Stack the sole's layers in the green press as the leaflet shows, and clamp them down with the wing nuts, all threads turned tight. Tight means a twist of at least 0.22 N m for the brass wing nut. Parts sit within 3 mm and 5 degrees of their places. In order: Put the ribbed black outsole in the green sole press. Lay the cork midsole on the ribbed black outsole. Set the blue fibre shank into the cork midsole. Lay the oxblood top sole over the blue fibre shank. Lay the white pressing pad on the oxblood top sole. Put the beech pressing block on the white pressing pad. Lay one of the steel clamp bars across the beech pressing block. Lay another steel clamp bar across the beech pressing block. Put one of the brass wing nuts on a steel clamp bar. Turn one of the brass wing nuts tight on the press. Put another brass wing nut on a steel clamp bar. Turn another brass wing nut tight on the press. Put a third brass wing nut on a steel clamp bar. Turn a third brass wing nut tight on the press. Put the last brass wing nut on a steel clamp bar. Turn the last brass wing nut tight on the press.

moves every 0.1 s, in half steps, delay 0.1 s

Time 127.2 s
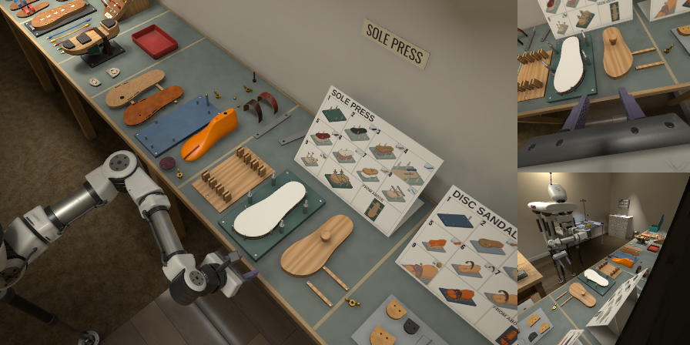C553 R493767370554567551569500428053e412723416

B537522498
B545526498
B551529498
B556533498
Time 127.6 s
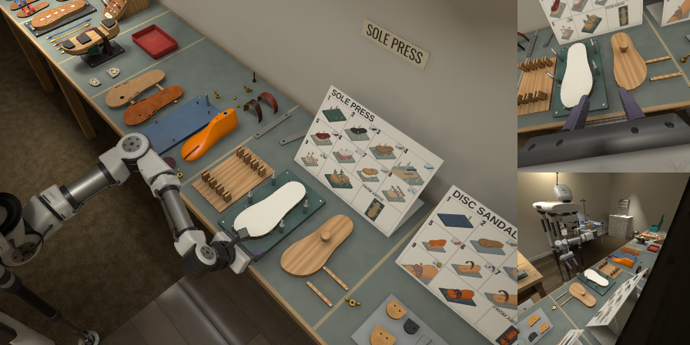C553 R498767387554567551569500427053e417723431

B559535498
B562537497
B564537497
B565537497
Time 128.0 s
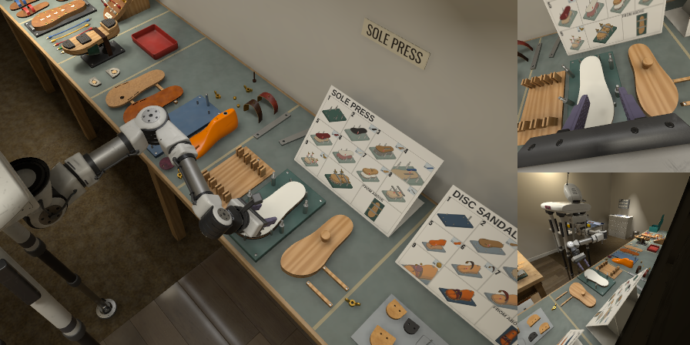C553 R507767413555567551568500427053e426723457

B563537498
B561536498
B557534498
B552530498
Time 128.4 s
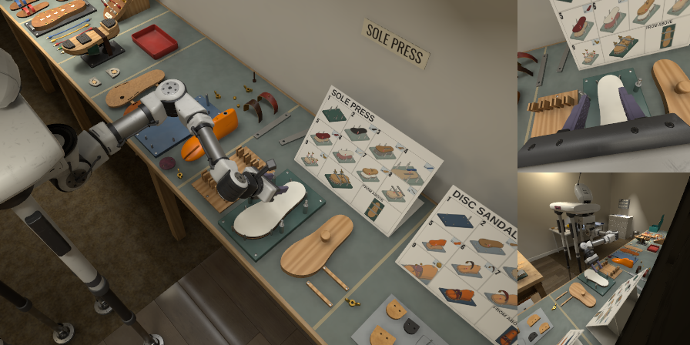C553 R516767440555567550568500426053e435723484

B546527498
B540523498
B532519499
B524514499
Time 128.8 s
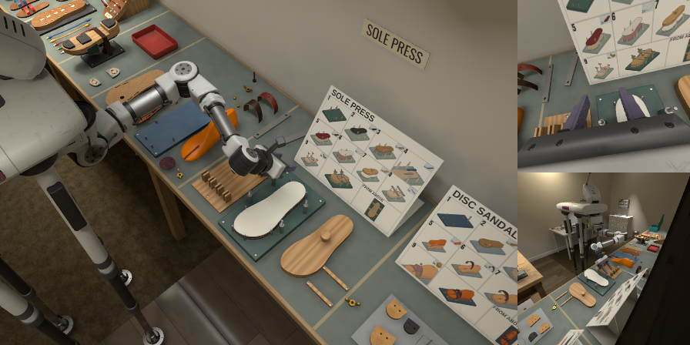C553 R522768459555567550567500426053e443723505

B515509499
hold
hold
hold
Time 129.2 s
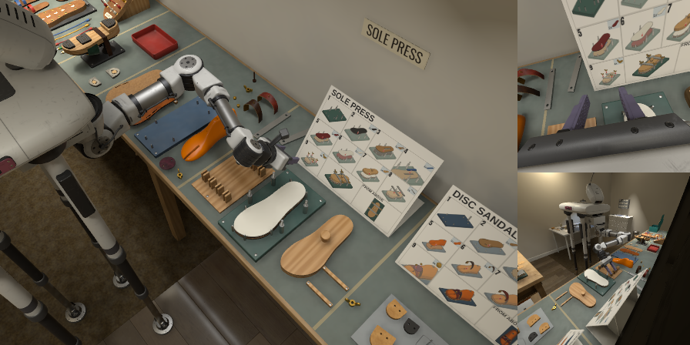C553 R524768464555567550567500426053e445723513

hold
hold
R510502477500506500500
R523502448500512500500
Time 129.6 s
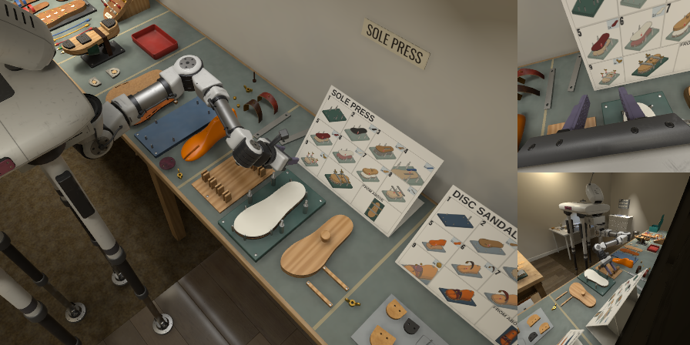C553 R524768464555567550567500426053e445723512

R539504411500520498500
R549506388502524498500
R555506375502528498500
R555508373500530498500e547500416
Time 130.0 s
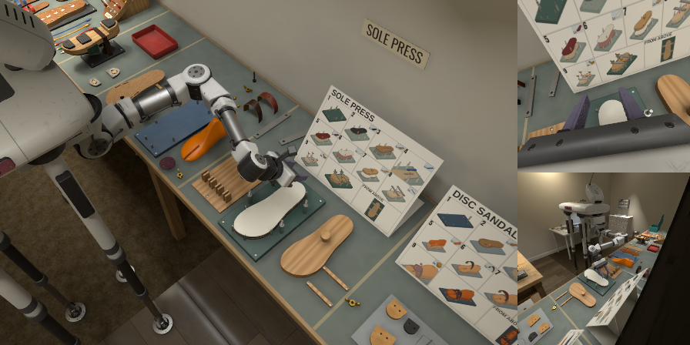C553 R533768446562566542556500417053e452724503

R555512377500530498500
R552516381500528498500
R547526390500528498500
R544538400500526498500
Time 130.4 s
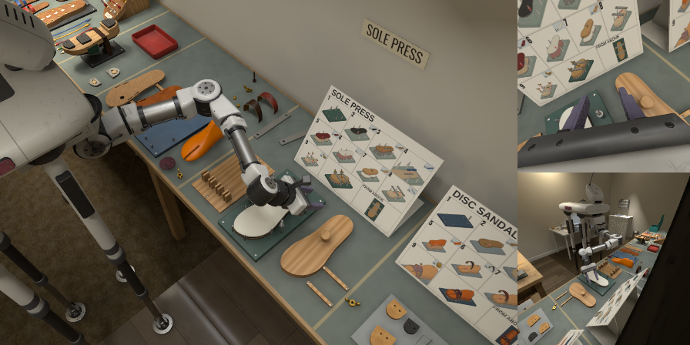C553 R544771421570565529539500408053e461726487

R538546417500524498500
R531548431500520498500
R521538454500514498500
R513526471500510498500
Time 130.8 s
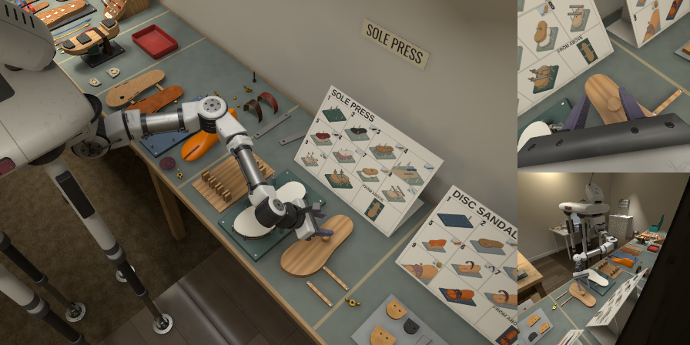C553 R551780405574564519524500403053e465731475

R505512488
hold
R500500500
hold
hold
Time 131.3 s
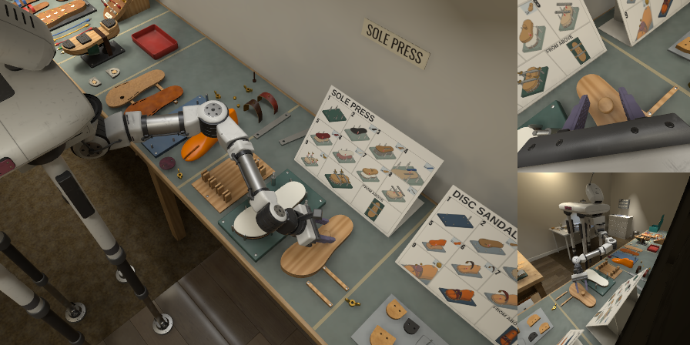C553 R552782403575564517521500402053e466733472

R504512500e500500498
R508528503e500506496
R512546505500502502500
R512552505
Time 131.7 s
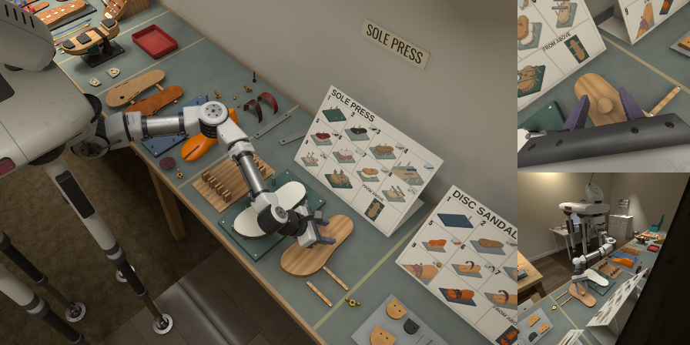C553 R553786403575564517521500402053e466734472

R508544503
R504528500
R502512500
hold
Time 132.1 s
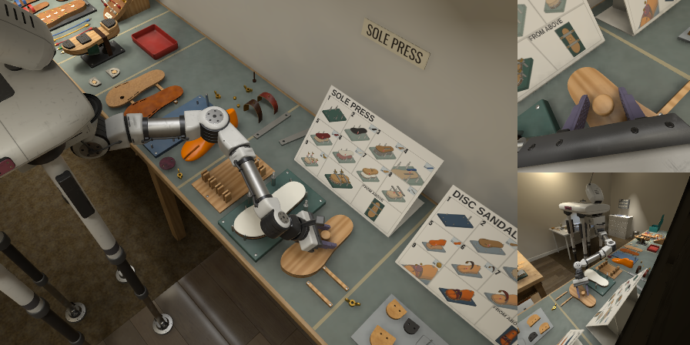C553 R555793404575564516521500402053e466738471

hold
R500504502500500500500
hold
hold
hold
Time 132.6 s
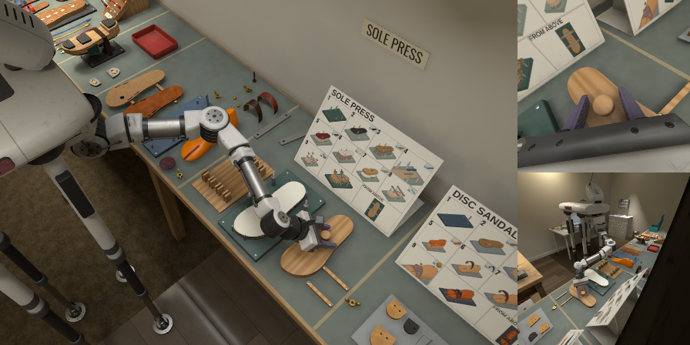C553 R555793404575564516521500402053e466739471

R500504500500500502460
R500504500500500502460
R500504500500500500460
hold
R500504500500500500460
R500504500500500502469
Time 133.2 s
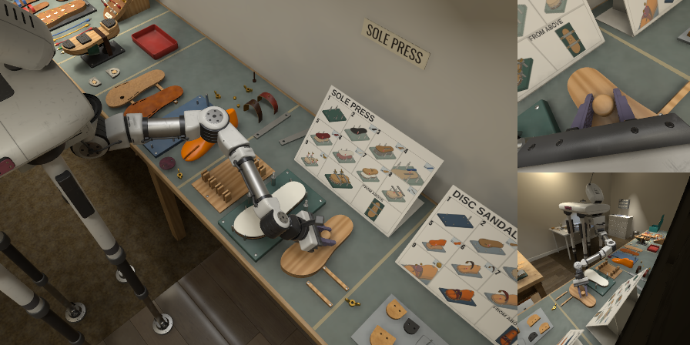C553 R555793404575564516520500402031e466739471

R500500500
R500480500
R498452500
R498412502
R491390505
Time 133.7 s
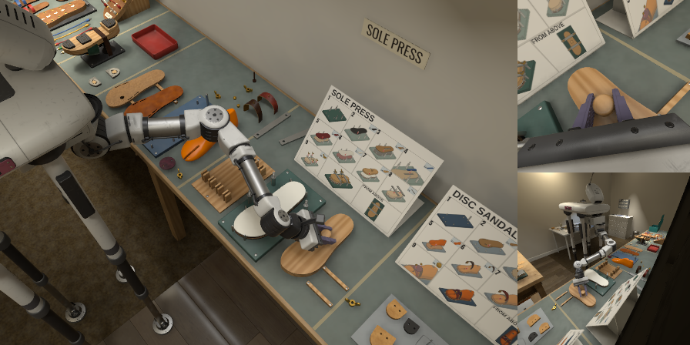C553 R555790404575564516520500402031e466737472

R480392516e496438524
R467410527
R447436543
R430456557500498500500
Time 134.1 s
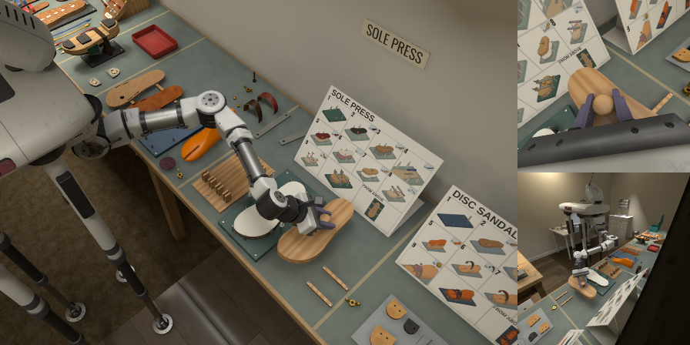C553 R551770406575564515520500402031e464726477

R412480572
R402494579e456486596
R397502582e448488599
R402506577e447492589
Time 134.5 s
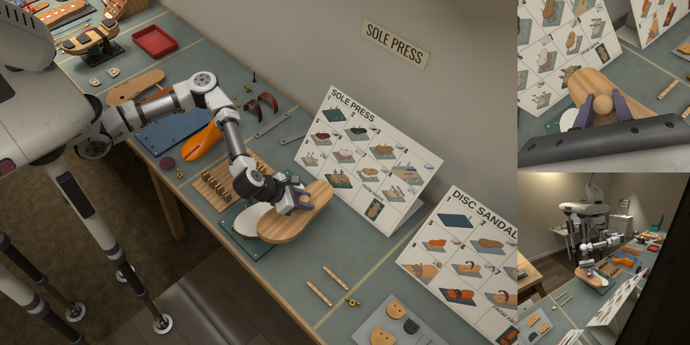C553 R535764419575564516521500402031e457722494

R426518559
R452528537
R478524518
hold
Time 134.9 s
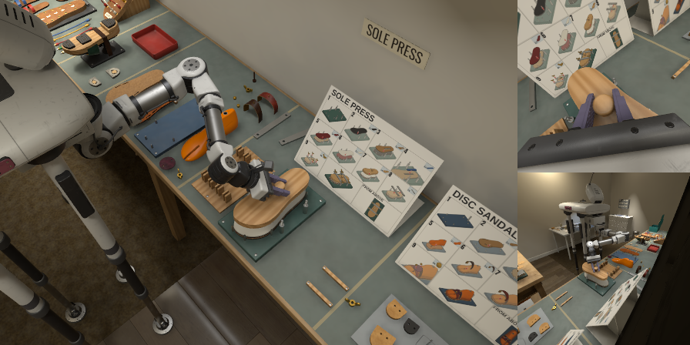C553 R519767431575564516521500402031e449722508

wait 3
R498498500
R498500500
R500506500
R500516502
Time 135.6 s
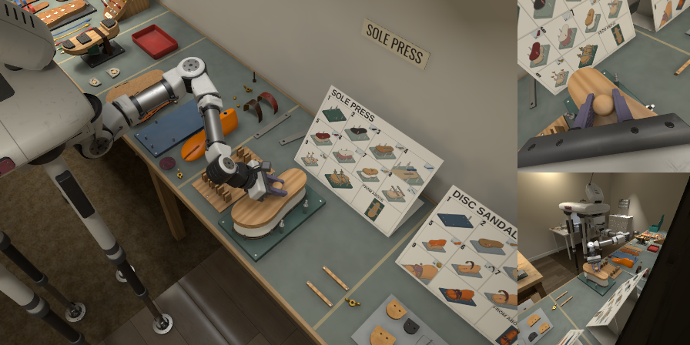C553 R518769432575564516521500402031e448723509

R502528504500500502500
R501536506
R503538506
R502534504
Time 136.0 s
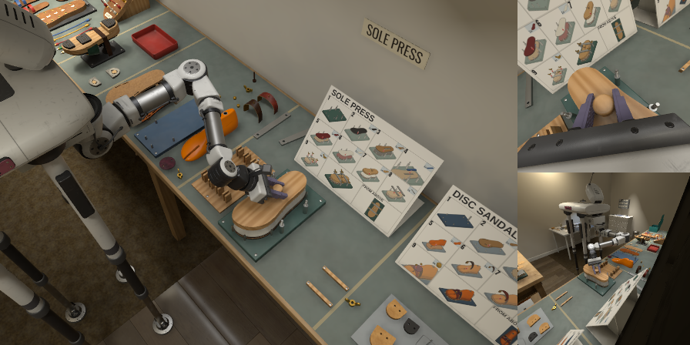C553 R519774433575565516521500402031e448725509

R502526502
R500520500
R498516500
R498516500
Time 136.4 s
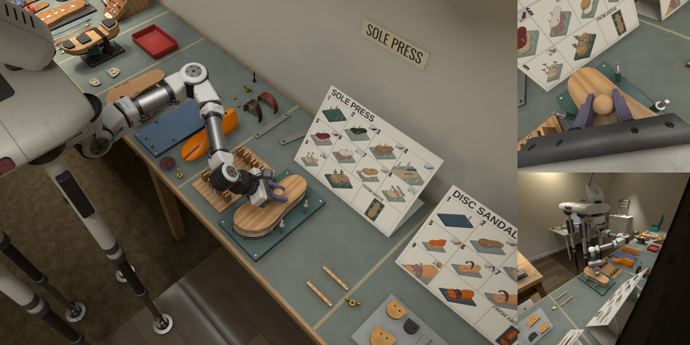C553 R519780433575565516521500402031e448729509

R500512500
R500510500
hold
hold
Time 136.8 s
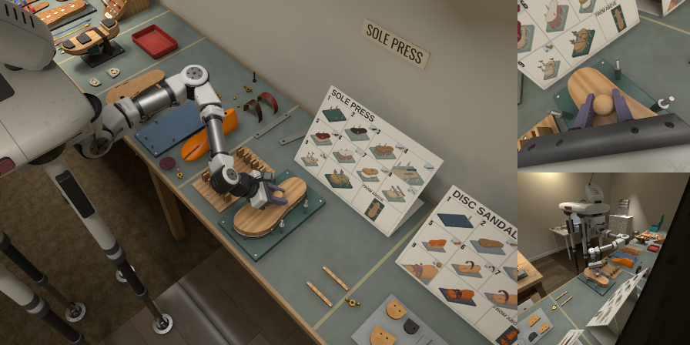C553 R519783433575564516521500402031e448730509

hold
R500502500502500502519
hold
hold
hold
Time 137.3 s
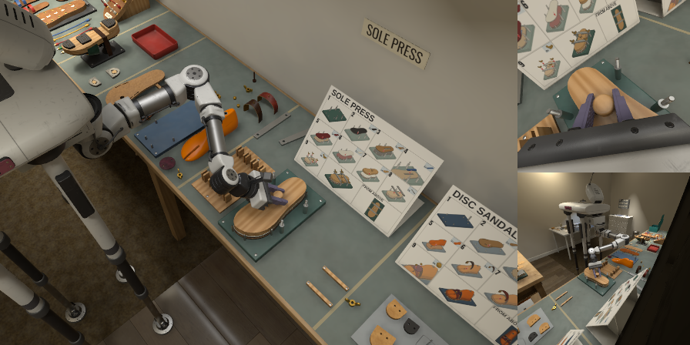C553 R519783433575564516521500402031e448730509

hold
hold
R498500500
R496486500
R494468499
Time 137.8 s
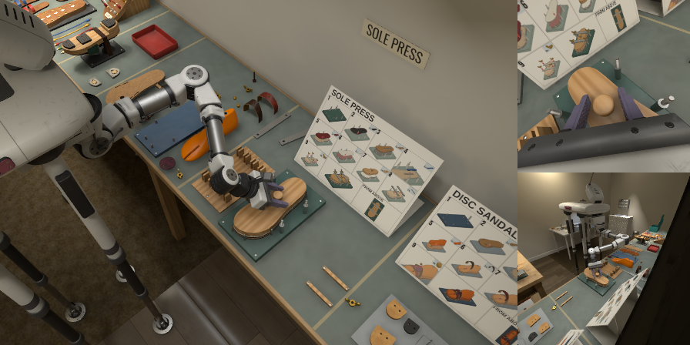C553 R519783433575565517521501402050e448730509

R492444501500500500497
R489434511498498504494
R489446553493492511500
R492472598488484521500e442480562
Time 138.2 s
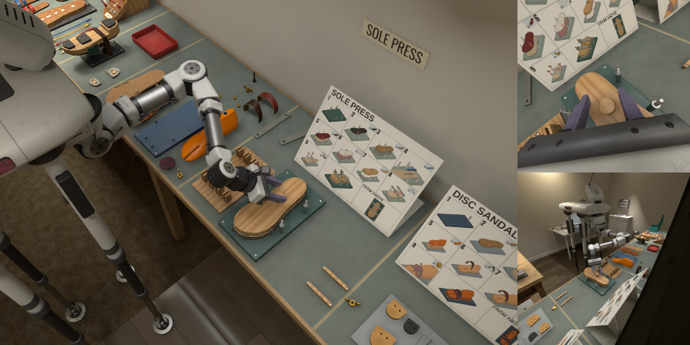C553 R517773434574565517521501402050e447725510

R495494628485480527500
R497502634485480531500
R494506636485482531500
R494506638487482531500
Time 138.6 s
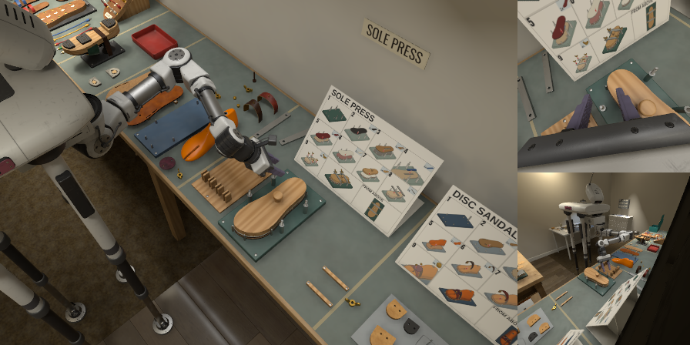C553 R516770456560578518533496406044e434724524

R492506638489480531500
R493506634489480531500
R493510630489482531500
R494518624489484531500e472502515
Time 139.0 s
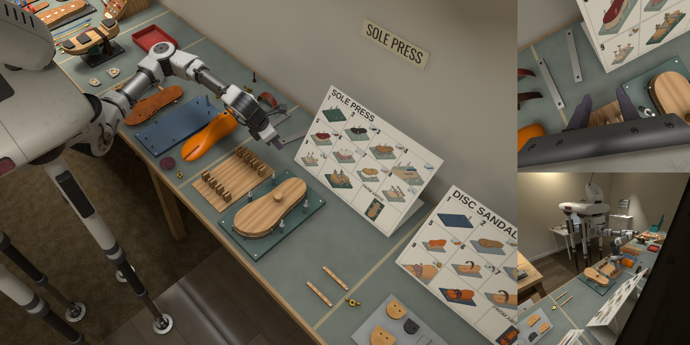C553 R514771484539591516546496411044e421725532

R493528614487484529500e485508509
R494540602487484527500e491514505
R493554590485484525500
R494564582486484523500
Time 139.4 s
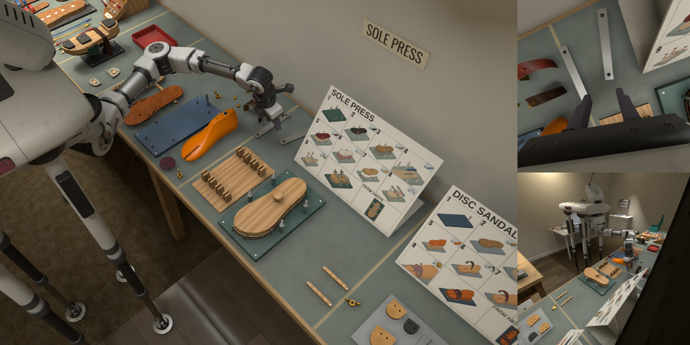C553 R513777507518598511556498417044e418727534

R495566572488484519500
R496560562490486517500
R498544544493490511500
R499528528495494508500
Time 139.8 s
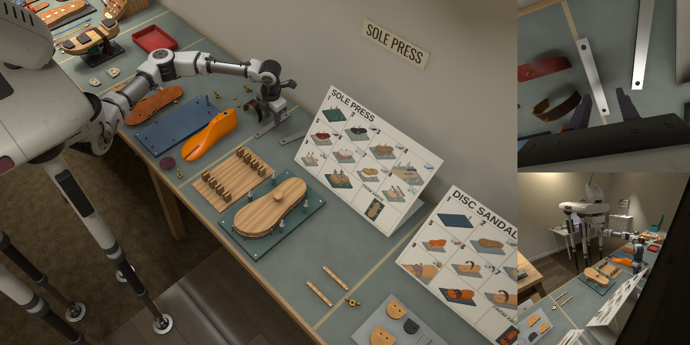C553 R511789522503600502565499424044e419733533

R499512514498498504500
hold
hold
hold
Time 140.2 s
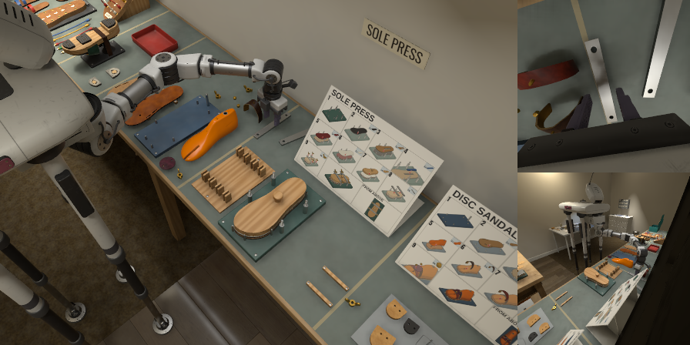C553 R511793526500600500567500426044e421735532

hold
R500500500500500500487
hold
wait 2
R500504500
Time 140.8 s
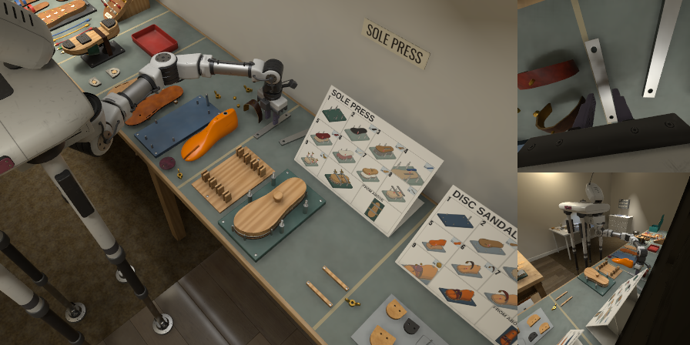C553 R511793526500600500567500426031e421735532

R502514500
R502526500
R504536500
R502534500
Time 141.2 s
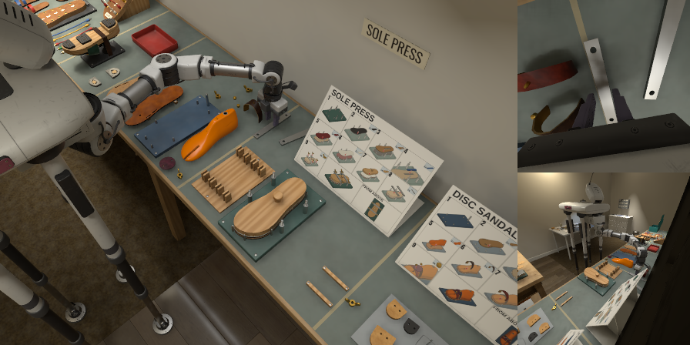C553 R511796526500600500567500426031e421737532

R502524500
R500512502
hold
hold
